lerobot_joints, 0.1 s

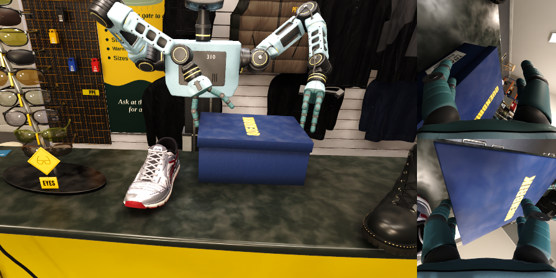R joints 137 23 -123 123 -68 29 173, 389 52 187, 21 50 -84, -12 87 49, 112, tips 19 -66 131, 19 66 131, -19 66 131, -19 -66 131. L joints 22 136 -42 134 -9 12 -60, 435 361 197, 70 -28 -65, 61 -23 76, 112, tips 19 66 131, 19 -66 131, -19 -67 131, -19 66 131. Torso joints 817. Camera 1282 39 481, -92 0 -40, -1 100 3
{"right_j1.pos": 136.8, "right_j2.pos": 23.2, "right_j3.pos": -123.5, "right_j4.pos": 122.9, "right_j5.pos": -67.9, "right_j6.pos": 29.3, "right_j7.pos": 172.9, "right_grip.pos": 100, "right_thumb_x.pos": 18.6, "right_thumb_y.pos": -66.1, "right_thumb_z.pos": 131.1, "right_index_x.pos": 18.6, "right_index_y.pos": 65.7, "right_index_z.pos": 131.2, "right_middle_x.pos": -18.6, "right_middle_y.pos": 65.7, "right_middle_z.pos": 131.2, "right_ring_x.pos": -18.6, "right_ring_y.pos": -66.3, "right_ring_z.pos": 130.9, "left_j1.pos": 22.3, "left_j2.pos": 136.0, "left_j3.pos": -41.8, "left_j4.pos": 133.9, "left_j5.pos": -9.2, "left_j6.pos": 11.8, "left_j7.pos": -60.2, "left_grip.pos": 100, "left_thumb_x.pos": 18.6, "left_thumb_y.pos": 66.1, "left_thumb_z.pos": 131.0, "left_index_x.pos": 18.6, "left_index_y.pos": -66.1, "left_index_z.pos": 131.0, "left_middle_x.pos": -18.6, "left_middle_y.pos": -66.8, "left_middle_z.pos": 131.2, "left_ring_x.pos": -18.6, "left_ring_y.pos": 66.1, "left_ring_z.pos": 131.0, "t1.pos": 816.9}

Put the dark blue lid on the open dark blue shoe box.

{"right_j1.pos": 143.6, "right_j2.pos": 16.9, "right_j3.pos": -132.2, "right_j4.pos": 125.7, "right_j5.pos": -66.8, "right_j6.pos": 16.6, "right_j7.pos": 174.6, "right_grip.pos": 90, "right_thumb_x.pos": 18.6, "right_thumb_y.pos": -59.2, "right_thumb_z.pos": 133.8, "right_index_x.pos": 18.6, "right_index_y.pos": 65.7, "right_index_z.pos": 131.2, "right_middle_x.pos": -18.6, "right_middle_y.pos": 65.7, "right_middle_z.pos": 131.2, "right_ring_x.pos": -18.6, "right_ring_y.pos": -59.8, "right_ring_z.pos": 133.2, "left_j1.pos": 23.6, "left_j2.pos": 134.3, "left_j3.pos": -44.3, "left_j4.pos": 136.2, "left_j5.pos": -10.2, "left_j6.pos": 7.5, "left_j7.pos": -61.8, "left_grip.pos": 100, "left_thumb_x.pos": 18.6, "left_thumb_y.pos": 66.1, "left_thumb_z.pos": 131.0, "left_index_x.pos": 18.6, "left_index_y.pos": -66.1, "left_index_z.pos": 131.0, "left_middle_x.pos": -18.6, "left_middle_y.pos": -59.8, "left_middle_z.pos": 133.8, "left_ring_x.pos": -18.6, "left_ring_y.pos": 66.2, "left_ring_z.pos": 131.0, "t1.pos": 816.7}
